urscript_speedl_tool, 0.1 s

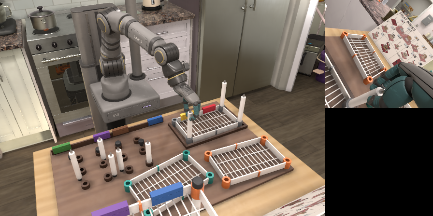R 78 526 702, -1 100 1, 62 1 -78, 9, tips 12 26 105, 20 46 106, 5 48 105. Base. Camera 663, -2 57 82, 100 3 0

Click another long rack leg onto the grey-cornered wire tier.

speedl(in_tool([-0.002, 0.002, 0.012, 0.00, 0.00, 0.00]), a=5)
rq_move(255)
set_thumb([0.003, 0.030, -0.018])
set_index([-0.009, -0.027, -0.014])
set_middle([0.004, -0.020, -0.003])
set_base([0.000, 0.000, 0.00])
